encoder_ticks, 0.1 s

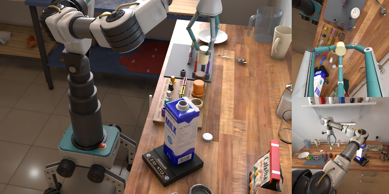R joints 114 38 -85 102 110 -103 73, 567 -135 1117, 0 0 -100, 100 -10 0, 34, tips 0 -22 199, 21 12 199, -20 13 199. Torso joints 313. Base. Camera 582 -1231 1770, -16 76 -63, 98 21 0
3348,2478,1082,3213,3296,875,2880,34,0,-22,199,21,12,199,-20,13,199,313,0,0,2048

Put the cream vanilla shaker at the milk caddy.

3324,2570,1076,3250,3268,871,2820,19,0,-8,195,-2,1,191,3,1,191,313,0,0,2048
